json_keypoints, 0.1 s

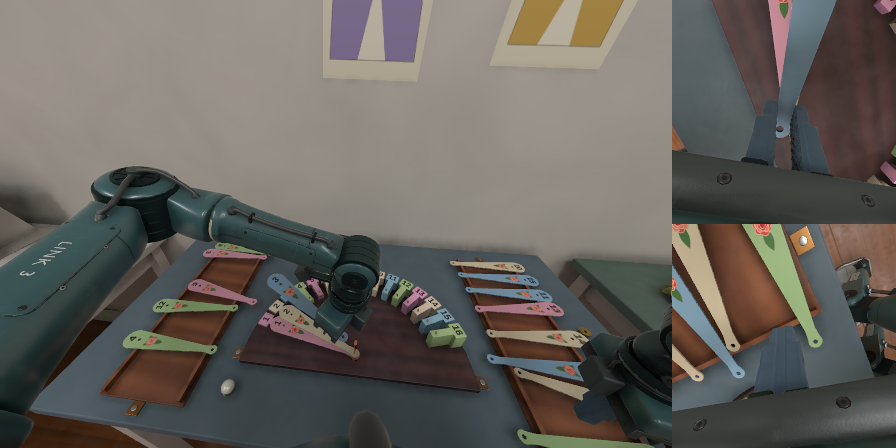R 283 -357 104, 0 -1 -100, -97 25 0, 0. L 371 36 106, 10 15 -98, 86 -50 1, 14. Base. Camera 118 10 532, 82 10 -56, 11 -99 0
{"right": {"points": [283.0, -355.8, 223.6, 292.6, -359.2, 103.6, 273.2, -354.1, 103.6]}, "left": {"points": [359.3, 18.6, 223.7, 385.6, 27.7, 105.7, 356.6, 44.6, 105.4]}, "base": [0.0, 0.0, 0.000]}

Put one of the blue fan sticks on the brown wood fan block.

{"right": {"points": [282.9, -355.5, 223.3, 292.5, -358.9, 103.3, 273.2, -353.8, 103.3]}, "left": {"points": [363.5, -6.0, 213.6, 384.5, 6.6, 95.7, 368.0, 17.9, 95.6]}, "base": [-0.2, 0.0, 0.000]}
